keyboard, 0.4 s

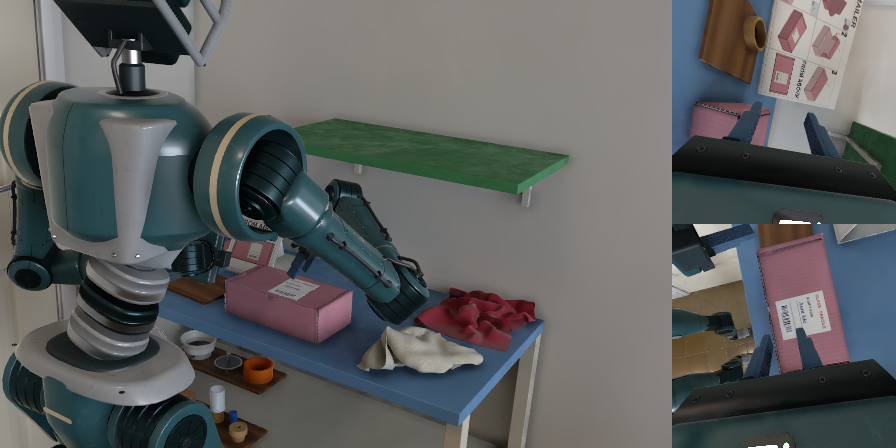R -50 579 1454, -40 86 31, 55 -5 84, 34. L -224 584 1544, 18 29 94, 17 -95 26, 60. Base. Camera 726, 1 31 95, 100 -5 0

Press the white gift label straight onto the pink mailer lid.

R> d49 r24 s67 z36
